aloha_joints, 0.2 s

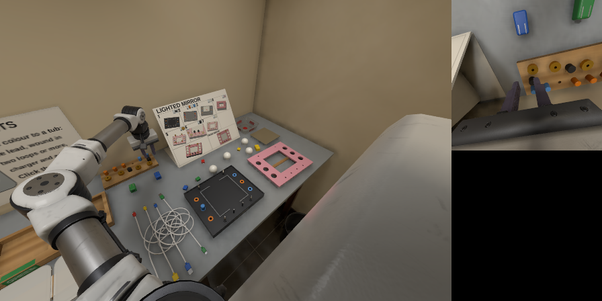R joints -23 98 96 65 86 81 137, 909 -107 73, 16 0 -99, -2 100 -1, 29. Torso joints 573. Base. Head -38 40. Camera 237 -52 574, 60 -47 -65, -62 -79 0
[-0.399, 1.715, 1.681, 1.136, 1.495, 1.414, 2.388, 0.26, 0.573, 0.000, 0.000, 0.000, -0.665, 0.706]

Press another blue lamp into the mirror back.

[-0.279, 1.688, 1.687, 0.859, 1.496, 1.420, 2.544, 0.26, 0.573, 0.000, 0.000, 0.000, -0.665, 0.706]
